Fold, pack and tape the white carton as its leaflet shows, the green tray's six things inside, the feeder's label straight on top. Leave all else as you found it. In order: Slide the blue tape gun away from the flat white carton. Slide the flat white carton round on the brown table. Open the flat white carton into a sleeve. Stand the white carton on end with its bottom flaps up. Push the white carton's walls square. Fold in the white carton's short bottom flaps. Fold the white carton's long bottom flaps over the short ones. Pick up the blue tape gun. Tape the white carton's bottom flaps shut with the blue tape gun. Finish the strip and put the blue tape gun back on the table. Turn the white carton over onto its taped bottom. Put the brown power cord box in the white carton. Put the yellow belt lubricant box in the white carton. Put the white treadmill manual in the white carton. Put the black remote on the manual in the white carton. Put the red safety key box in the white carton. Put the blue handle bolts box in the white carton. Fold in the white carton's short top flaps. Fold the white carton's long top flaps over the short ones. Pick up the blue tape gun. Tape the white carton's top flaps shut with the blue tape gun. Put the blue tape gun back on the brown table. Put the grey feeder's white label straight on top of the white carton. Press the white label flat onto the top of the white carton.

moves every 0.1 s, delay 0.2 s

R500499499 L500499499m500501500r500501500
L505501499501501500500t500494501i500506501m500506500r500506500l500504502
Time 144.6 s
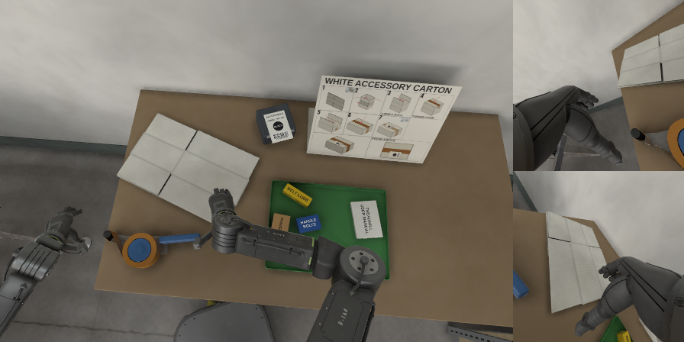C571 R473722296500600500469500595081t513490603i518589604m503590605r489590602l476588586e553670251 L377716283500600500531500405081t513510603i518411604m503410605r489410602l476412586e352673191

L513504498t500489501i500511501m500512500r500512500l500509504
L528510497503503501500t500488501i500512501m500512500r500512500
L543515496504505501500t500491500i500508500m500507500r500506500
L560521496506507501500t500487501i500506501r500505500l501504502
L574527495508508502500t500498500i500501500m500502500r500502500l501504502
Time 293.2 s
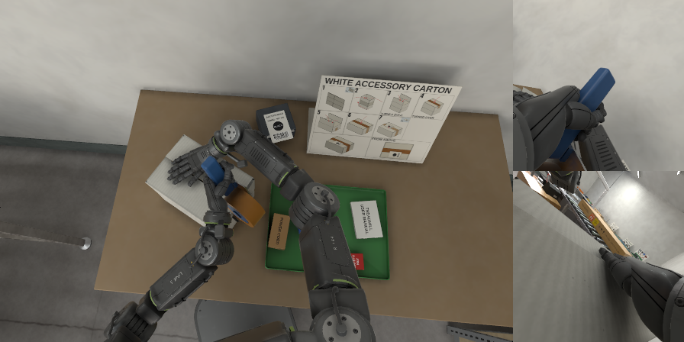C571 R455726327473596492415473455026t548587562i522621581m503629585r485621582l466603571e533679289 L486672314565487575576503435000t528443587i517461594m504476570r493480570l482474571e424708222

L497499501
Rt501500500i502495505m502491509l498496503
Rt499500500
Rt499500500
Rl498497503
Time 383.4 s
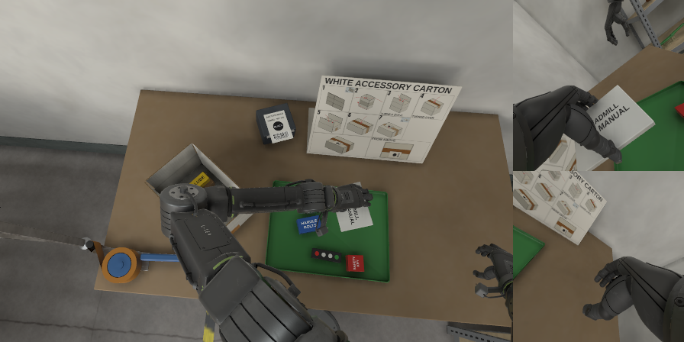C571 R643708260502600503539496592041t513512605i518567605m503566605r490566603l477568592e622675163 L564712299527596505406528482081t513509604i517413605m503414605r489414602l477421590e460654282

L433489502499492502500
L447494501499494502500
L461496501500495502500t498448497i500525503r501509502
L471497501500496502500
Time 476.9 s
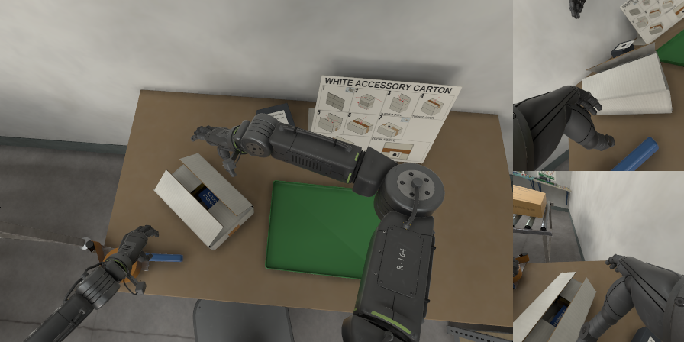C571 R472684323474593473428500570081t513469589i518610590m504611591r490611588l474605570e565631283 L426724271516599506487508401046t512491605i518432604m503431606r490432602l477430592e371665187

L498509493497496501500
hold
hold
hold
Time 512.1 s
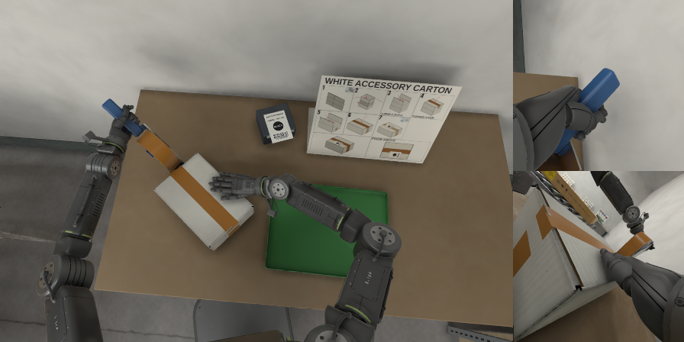C571 R482750318467594511407466511025t546587562i522621581m504629585r485623581l467604570e574694268 L408705372562480576551437442000t529444584i518462597m504476569r492478570l482471572e388692250

L501513501496500496500e501489507
Ri500491509m499484514 L500512500e500488507
Ri500490509 Le499489506
hold
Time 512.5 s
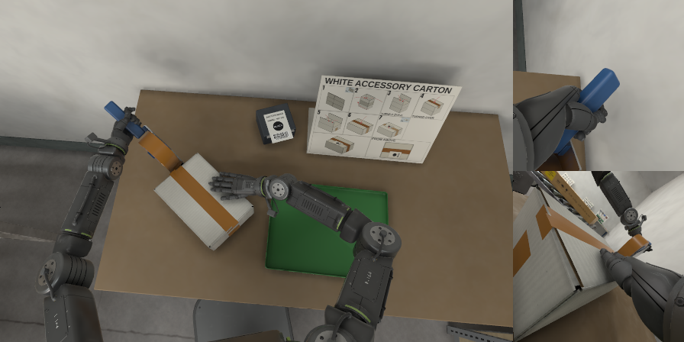C571 R482750318467594511407466511025t546587562i522621581m504629585r485623580l467604570e573694268 L408709372562480576550436442000t529444584i518462597m504476569r492478570l482470572e388690252

L500502500
L500501500
hold
hold
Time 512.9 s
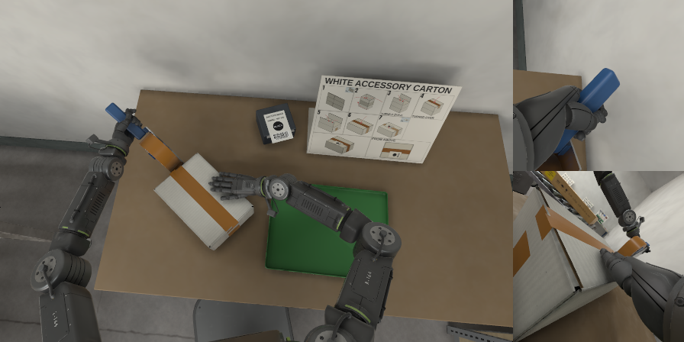C571 R482750318467594511407466511025t546587562i522620581m504629586r485623580l467604570e573694268 L407710372562480576550435442000t529444584i518462597m504476569r492478570l482470572e387689252

L501500500497499498500
Ri499491509m499484513
hold
hold
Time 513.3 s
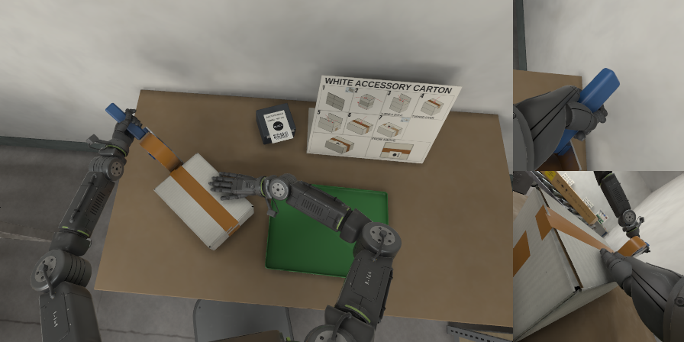C571 R482750318467594511407466511025t546587562i522620581m504629586r485623580l467604570e573694268 L407710372562480576550436442000t529444584i518462597m504476569r492478570l482470572e388689252

Ri500491510
Rm500484514 L503499500
Ri500491509m500483514 L509496498498500499500e507512498
Ri500492508 L509494495500500501500e511525492
Rm499484514 L510491492502500503500e513531488
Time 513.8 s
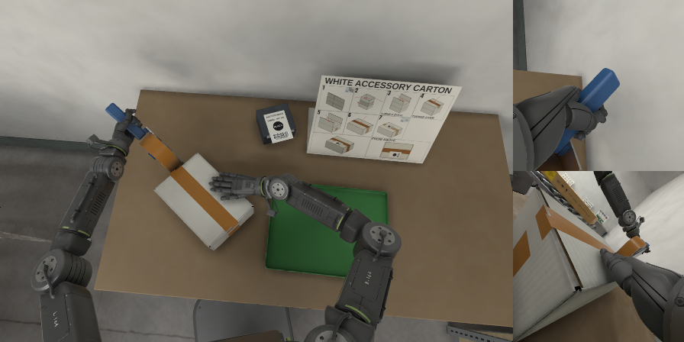C571 R482750318467594511407466511025t546587562i522621581m504629585r485623580l467604570e573694268 L407710372562480576550435442000t529444584i518462597m504476569r492478570l482470572e388689252

Ri500492508 L510490489504499505500
L511488488505499506500
L513487488505499506500
L513486488505500506500
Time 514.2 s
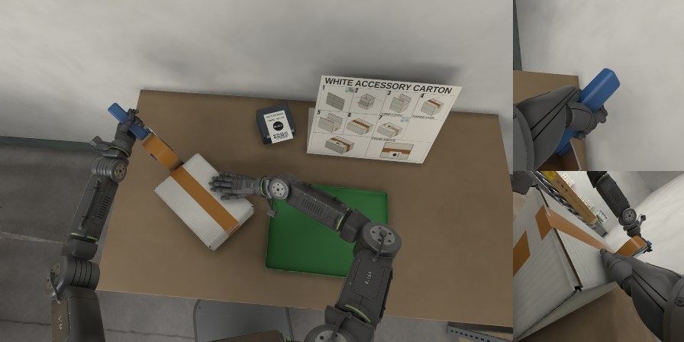C571 R482750318467594510407465511025t546587562i523621581m504629585r485623580l467604570e573694268 L410708370564480574553441439000t529444584i518462597m504476569r492478570l482470572e390697249

L514486487506500506500
Rm499483515 L515485487506500506500
L515485487506500507500
L515486487506500507500
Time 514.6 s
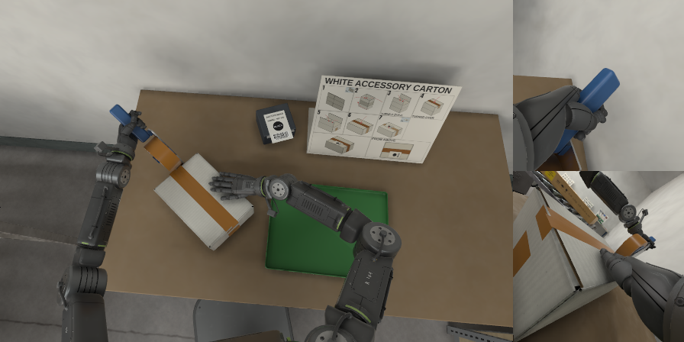C571 R482750318467594511407466511025t546587562i523621581m504629585r485623580l467604570e573694268 L414704366566480572557451434000t529444584i518462597m504476569r492478570l482470572e393704245

Rm500484515 L516486487507500507500
L516486487507501507500
L515486488506501507500
L514487489505501506500
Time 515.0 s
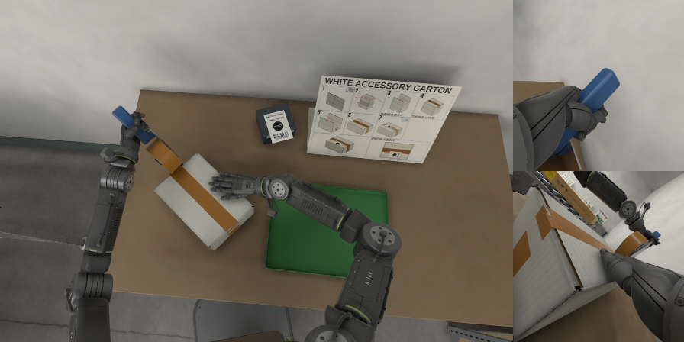C571 R482750318467594511407466511025t546587562i523621581m504629586r485623580l467604570e573694268 L419700362568480570561463430000t529444584i518462597m504476569r492478570l482470572e396709241

Rm499482515 L512488491504500505500
L509492494503500503500
hold
Rm499484513 L502497498
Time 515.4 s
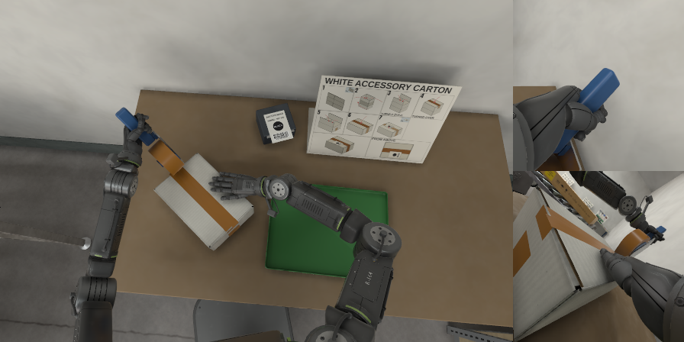C571 R482750318467594511407466512025t546587562i523621581m504629586r485623580l467604570e573694268 L423696359571480568563474427000t529444584i518462597m504476569r492478570l482470572e397711239

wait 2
Ri499491508
Rm499484514
hold
L502500500
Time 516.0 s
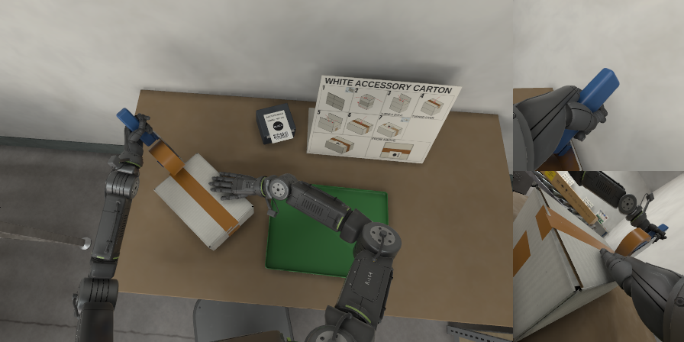C571 R482750318467594511407466511025t546587562i522621581m504629585r485623580l467604570e573694268 L424695358571480567563477426000t529444584i518462597m504476569r492478570l482471572e398712238

Ri500491509m500484514 L503500500
hold
hold
Rm500484515
hold
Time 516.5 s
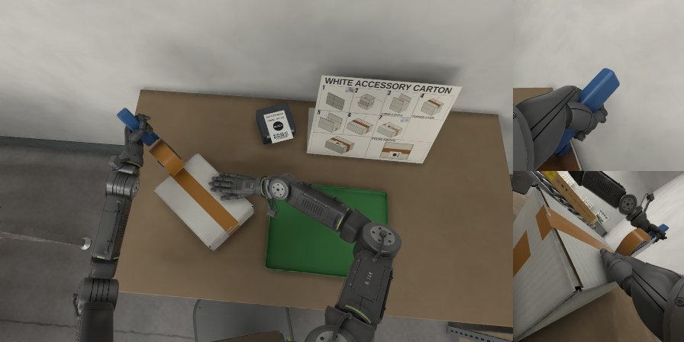C571 R482750318467594511407466511025t546587562i522620581m503629585r485623580l467604570e573694268 L424695358571480567563477426000t529444584i518462597m504476569r492478570l482471572e398712239

hold
Rm500484514 L498499503
Rm500485514 L494499506
L488499512497500498500
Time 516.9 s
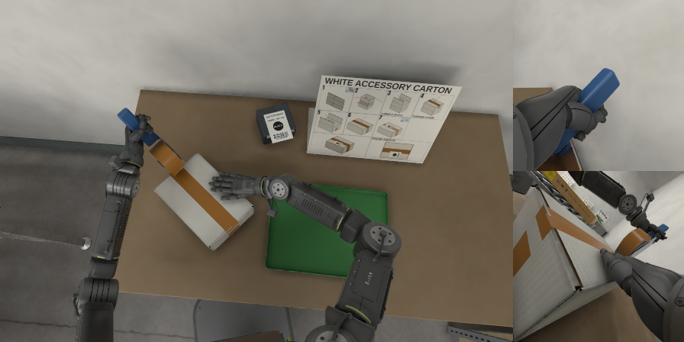C571 R482750318467594511407466512025t546587562i522620581m504629586r485623580l467604570e573694268 L424695358571480567563477426000t529444584i518462597m504476569r492478570l482471572e398712239

Rm500485513 L483498517497500498500
R502506500 L479497521497500498500
R502503500 L476495523497499498500
R502495499m499484514 L477488521497499498500
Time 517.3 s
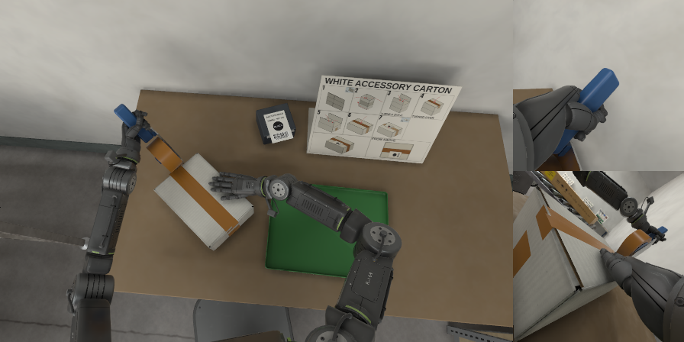C571 R482750318467594511407466512025t546587562i522621581m504629586r485623580l467604570e573694268 L421695362571480567563475426000t529444584i518462597m504476569r492478570l483471572e396709241

R503484499 L479480518497499498500
R503468499m499485512 L484469513497499498500
R502454499i499494506m499487510 L489460509496500497500
R501445498i500503497m500492506e511469509 L493454505
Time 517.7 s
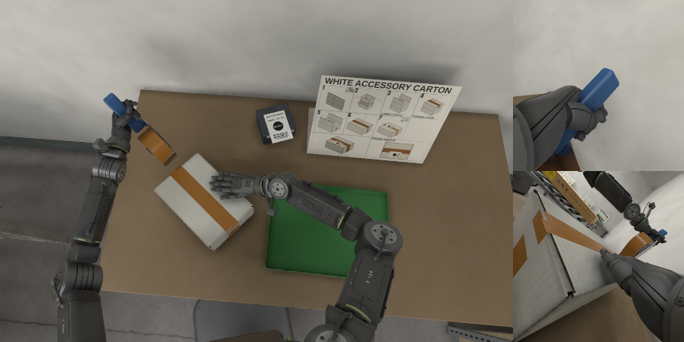C571 R482747318468594510406467512019t546587562i522615587m504623592r485623580l467604570e574693269 L414692369570479568562472427000t529444584i518462597m504476569r492478570l483471572e391700247

R500444498i500507494m500507495 L494453503496500498500
R500453498m501512491 L495461502
R500464498i500505494m501512490 L497470502
R500478498m500508492 L499481501499500499500e497487505
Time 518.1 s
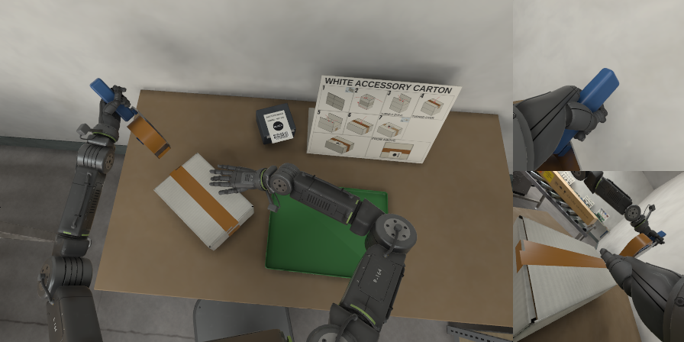C571 R483731318470595510406469512017t546587562i522617586m503616597r485623580l467604570e578684271 L411679371570480569562469428000t529444584i518462597m504476569r492478570l483471572e387692250

Rm500506494 Le498491503
hold
hold
hold
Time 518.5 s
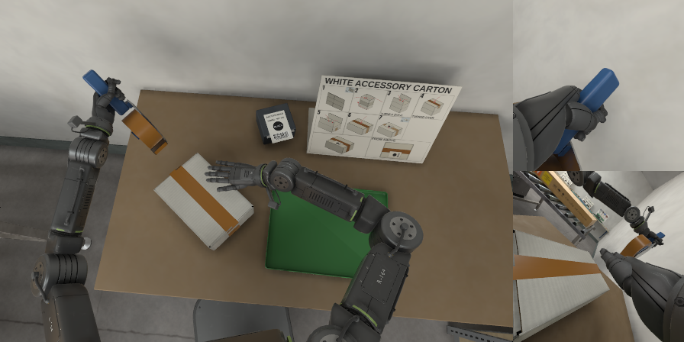C571 R483724318470595510406469512024t546587562i522620581m504628587r485623580l467604570e579680272 L410673372570479569562468428000t529444584i518462597m504476569r492478570l483471572e386688252

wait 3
L500498497
hold
hold
L501498497
hold
hold
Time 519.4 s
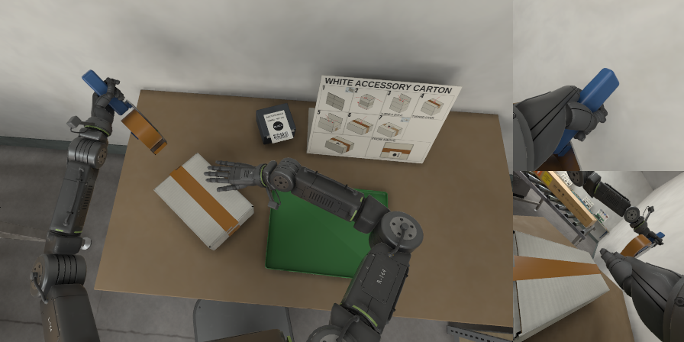C571 R482724318470595510406469512025t546587562i522620581m504629586r485623580l467604570e579680272 L410673372570479569562468428000t529444584i518462597m504476569r492478570l483471572e386688251

hold
R501507499 L506497494498500500500
R501515499 L511495489
R501526499 L521492480498500501500
R501534498 L530490471498500502500
R501534498 L539489463499501503500
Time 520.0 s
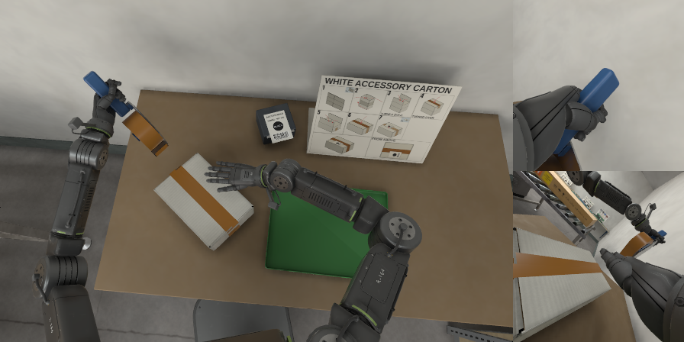C571 R483727318470595510406469512025t546587562i522620581m504629586r485623580l467604570e579681272 L412672370570480569562468428000t529444584i518462597m504476569r492478570l483471572e386689251

R501529498 L546490456501502503500
R501522498 L551492452503503503500e512532481
R500517499 L553494449504504503500e514531481
R500514499 L555495448504504504500e516529482
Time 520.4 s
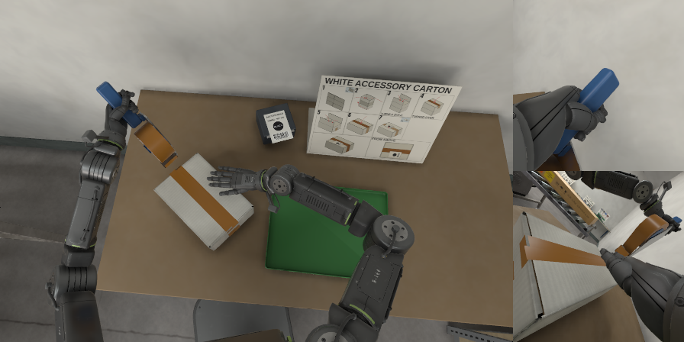C571 R483737318470595509406469512025t546587562i522620581m504629586r485623580l467604570e577686271 L424670359571483568562470428000t529444584i518462597m504476569r492478570l483471572e389698246

R500512499 L556495448504504504500e518528483
R500511499 L556495448504504504500e520526484
R500510499 L556496448504505504500e521525485
R500509499 L555497449505505504500e522523485
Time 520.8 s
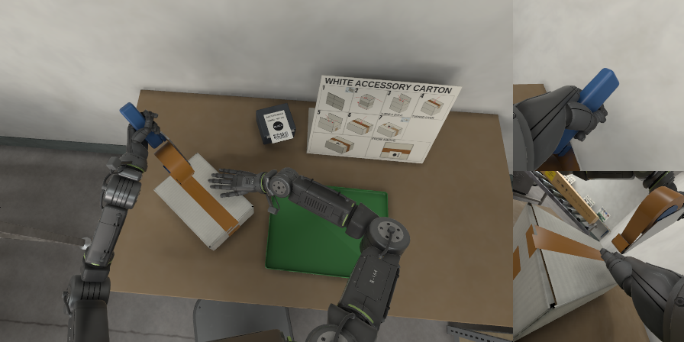C571 R483742318470595510406469512025t546587562i522620581m504629586r485623580l467604570e576689270 L441669343574483565561476424000t529444584i518462597m504476569r492478570l483471572e393708240

R500507499 L553498450505505504500e522522485
R500505499 L551499451505504504500e524521484
R500504499 L549500451505504504500e525520483
R500504499 L548500451505504504500e526519483
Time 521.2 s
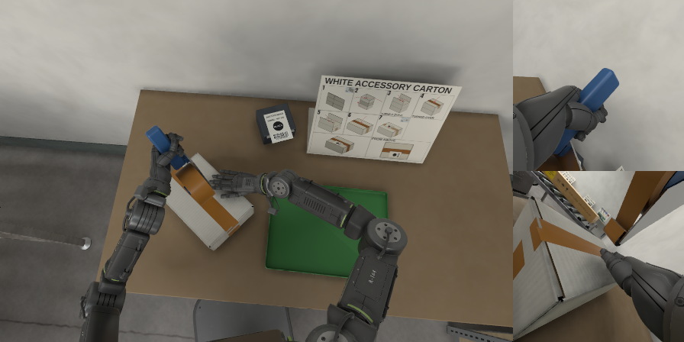C571 R483745318470595510406469512025t546587562i522620581m504629586r485623580l467604570e575690270 L458669328578483561559483421000t529444584i518462597m504476569r492478570l483471572e401716235

R500504499 L548500451506504504500e527519482
R500504499 L549500451506504504500e529518482
R500504498 L548501452506504505500e529516481
R499504498 L547503453505504505500e529515479
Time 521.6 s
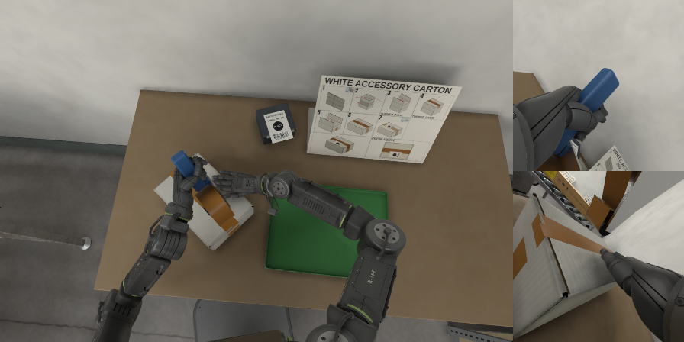C571 R483746318470595510406469512025t546587562i522620581m504629586r485623580l467604570e575691269 L473669313580483557557491418000t529444584i518462597m504476569r492478570l483471572e409722229

R499504498 L544506455505504505500e526515477
R499506499 L538514459506503504500e521514470
R499507499 L532523464506502504500
R499508499 L526532470506501505500
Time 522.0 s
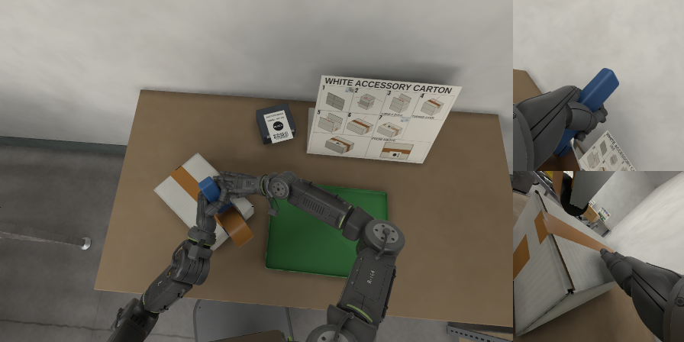C571 R483748318470595510406469512025t546587562i522620581m504629586r485623580l467604570e574692269 L487671299583484553554500416000t529444584i518461597m504476569r492478570l483471572e419728222

R499509499i500499501m500499501 L521537475506501505500
R499508499i500499501m500499501 L515539480506501504500
R499507499i500497504m500498502 L510539486504501504500e503505461
R499506499t499500500m500497504r500499502 L504537492503501503500e502503467
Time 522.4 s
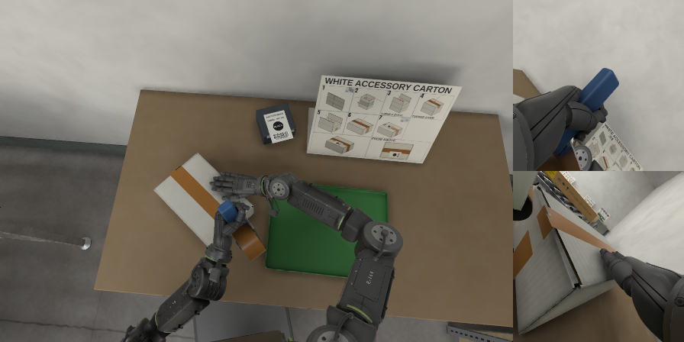C571 R483750318469595510406468512027t546587562i522622579m504631583r485623580l467604570e574693269 L496681289584485552553509416000t529444584i518461597m504476569r492478570l483471572e423732209

Ri501496506m500496505 L500534496502501502500e502501474
Rt500500501i501496505r500498502 L496528500501501502500e501500481
Rt502500501i501497504m501494506 L494521503e499500488
Rt501500501i501495506m501494506 L493513504500500501500e498500495
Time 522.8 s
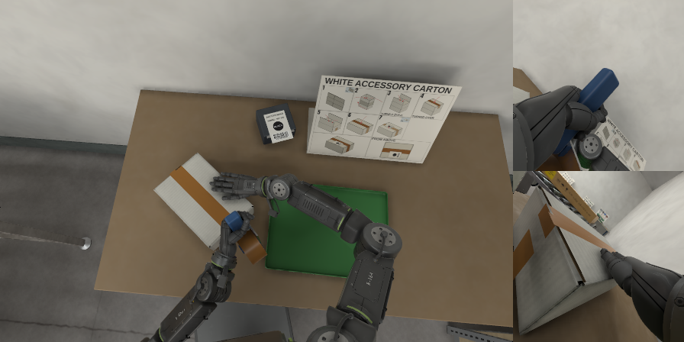C571 R483750318468594510407467512027t545587562i522623578m503632582r485624580l467604570e573695268 L497692287585485550552514416000t529444584i518461597m504476569r492478570l483471572e425733197

Rt501499501r500497503 L494507504e497500500
R500505499i501495507m501494507r500496504 L496503503e497500502
Rt502499500m501493508 Le497500503
Rt501499500i501494507m501492508
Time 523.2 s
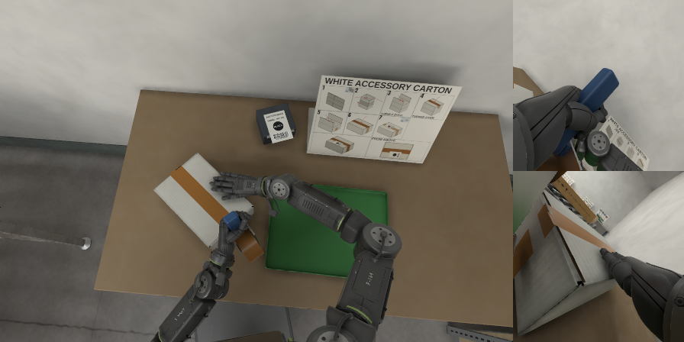C571 R483750318467594510407466512027t546588562i522623579m504631582r485623580l467604570e573695268 L496697288585485550552515416000t529444584i518461597m504476569r492478570l483471572e425733194

Rm501493508
Ri501494507m501494507
Ri501494507m500495506 L499499499
Rt499501501i501493507m500494507 L499499499500500501500
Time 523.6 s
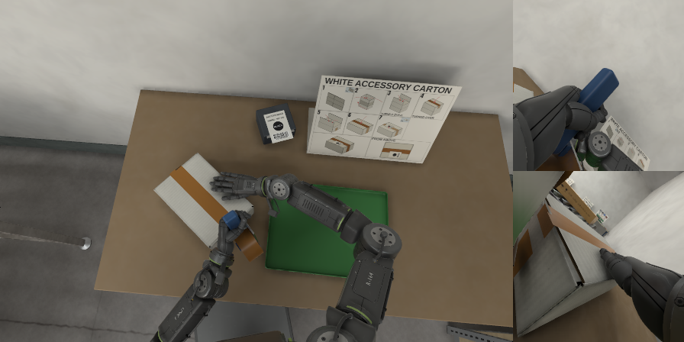C571 R483750318467594510407466512027t547587562i522622579m504631583r485622581l467604570e573695268 L495697289585485550552515416000t529444584i518461597m504476569r492478570l483471572e425733194

Rt500500501m500493508
Rt499501500 L498499500
Rt501500500m501492509 L496499502500499500500
Ri501493508 L494500505
Rm501491510r501497503 L492500507499498500500
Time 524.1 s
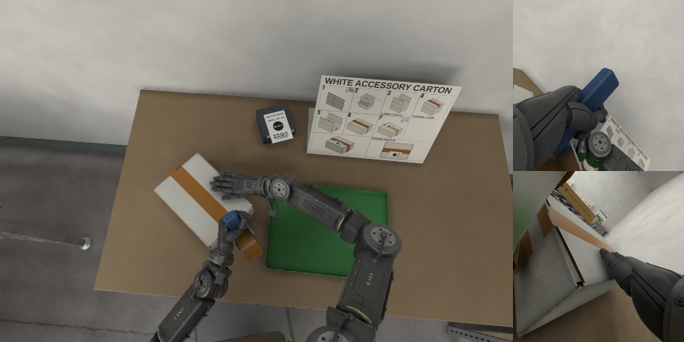C571 R483750318467594510407466512026t547587563i522622579m503630583r485622581l467604570e573695268 L495697289585486550552516416000t529444584i518461597m504476569r492478570l483471572e425733194

Rt499500500i501492508r501497504 L491499508499497500500
Rt501500500i501492508 L491499507e497500505
Rt499500500i501492508 L493499505e497500504
Ri501492508m500490510r500497504 L495499503500499501500t500480472e496500504
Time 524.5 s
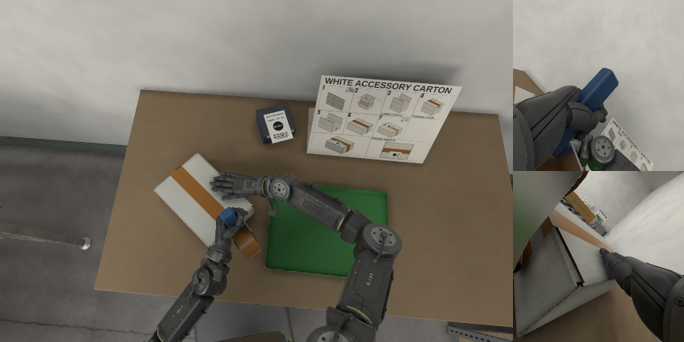C571 R483750318467594510407466512026t547587563i523621580m504630584r485622581l467604570e573695268 L493697291584485552554515417000t529444584i518461597m504476569r493478570l483471572e425733195

Le496500504
Ri501492509
Rt501500500
Rr501496504
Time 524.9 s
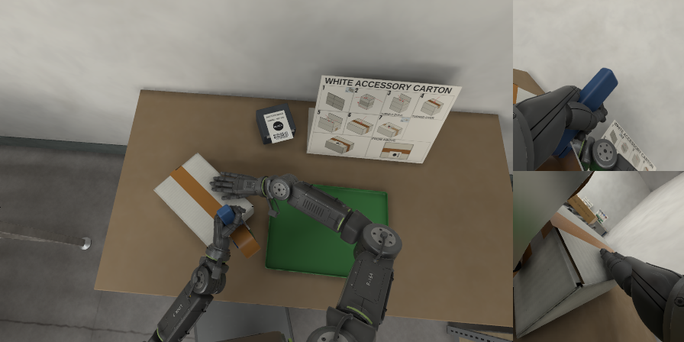C571 R483750318467594511407465512025t546587563i523621581m504630585r485622582l467604570e573695268 L492697292583485553555514418000t529443583i518461597m504476569r493479570l483472572e425733195

Ri501492508
Ri501493507 L499499500502500502500
Rm501490509r500498502 L499500500503500504500
Ri501492508 L500500500505501505500e498500501
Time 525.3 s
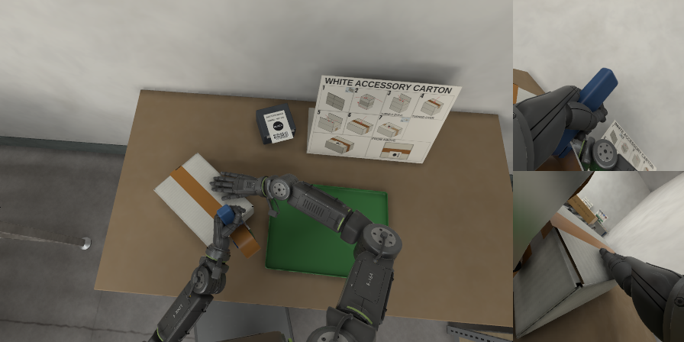C571 R483750318466594511407465512025t547587563i523621581m504629585r485621583l467604570e573695268 L492697292583485554555514418000t529443583i518461597m504476569r493479570l483472572e425733195

L500500500505501506500e498500501
Rm500490510 L500500500505501505500e498500501
Rm500489510 Le497500501
Ri501491508m500489511 Le495500502
